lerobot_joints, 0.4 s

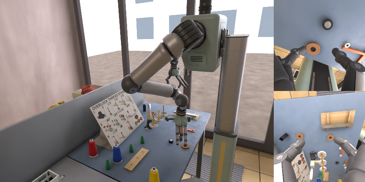R joints 91 68 -117 135 -71 -18 -26, 323 -302 247, 0 0 -100, -100 0 0, 69, tips 0 -44 145, 23 103 129, 0 43 147, -23 100 132. L joints 51 18 -128 121 -65 -57 -54, 125 106 67, 0 1 -100, 39 -92 0, 61, tips 0 40 145, 23 -102 129, 0 -38 147, -23 -98 133. Torso joints 927. Base. Camera -169 1039 701, 51 -80 -33, -85 -52 -5
{"right_j1.pos": 91.2, "right_j2.pos": 68.5, "right_j3.pos": -116.6, "right_j4.pos": 135.5, "right_j5.pos": -71.3, "right_j6.pos": -17.5, "right_j7.pos": -26.1, "right_grip.pos": 55, "right_thumb_x.pos": 0.0, "right_thumb_y.pos": -44.4, "right_thumb_z.pos": 144.8, "right_index_x.pos": 23.0, "right_index_y.pos": 102.5, "right_index_z.pos": 129.3, "right_middle_x.pos": 0.0, "right_middle_y.pos": 42.5, "right_middle_z.pos": 146.7, "right_ring_x.pos": -23.0, "right_ring_y.pos": 99.9, "right_ring_z.pos": 131.6, "left_j1.pos": 51.4, "left_j2.pos": 18.1, "left_j3.pos": -128.0, "left_j4.pos": 120.8, "left_j5.pos": -64.8, "left_j6.pos": -56.6, "left_j7.pos": -54.5, "left_grip.pos": 48, "left_thumb_x.pos": 0.0, "left_thumb_y.pos": 40.0, "left_thumb_z.pos": 145.1, "left_index_x.pos": 23.0, "left_index_y.pos": -102.4, "left_index_z.pos": 129.2, "left_middle_x.pos": 0.0, "left_middle_y.pos": -38.3, "left_middle_z.pos": 146.9, "left_ring_x.pos": -23.0, "left_ring_y.pos": -98.4, "left_ring_z.pos": 132.9, "t1.pos": 927.2, "forward.pos": 0.0, "left.pos": 0.0, "turn_left.pos": 0.0}

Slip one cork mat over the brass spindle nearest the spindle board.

{"right_j1.pos": 91.3, "right_j2.pos": 68.4, "right_j3.pos": -116.6, "right_j4.pos": 135.3, "right_j5.pos": -71.4, "right_j6.pos": -17.4, "right_j7.pos": -26.2, "right_grip.pos": 55, "right_thumb_x.pos": 0.0, "right_thumb_y.pos": -44.0, "right_thumb_z.pos": 144.8, "right_index_x.pos": 23.0, "right_index_y.pos": 102.0, "right_index_z.pos": 129.6, "right_middle_x.pos": 0.0, "right_middle_y.pos": 42.6, "right_middle_z.pos": 146.7, "right_ring_x.pos": -23.0, "right_ring_y.pos": 103.1, "right_ring_z.pos": 128.5, "left_j1.pos": 44.7, "left_j2.pos": 21.0, "left_j3.pos": -128.7, "left_j4.pos": 118.0, "left_j5.pos": -56.9, "left_j6.pos": -62.4, "left_j7.pos": -56.4, "left_grip.pos": 49, "left_thumb_x.pos": 0.0, "left_thumb_y.pos": 40.4, "left_thumb_z.pos": 145.1, "left_index_x.pos": 23.0, "left_index_y.pos": -102.4, "left_index_z.pos": 129.3, "left_middle_x.pos": 0.0, "left_middle_y.pos": -38.7, "left_middle_z.pos": 146.9, "left_ring_x.pos": -23.0, "left_ring_y.pos": -102.6, "left_ring_z.pos": 128.8, "t1.pos": 926.5, "forward.pos": 0.0, "left.pos": 0.0, "turn_left.pos": 0.0}
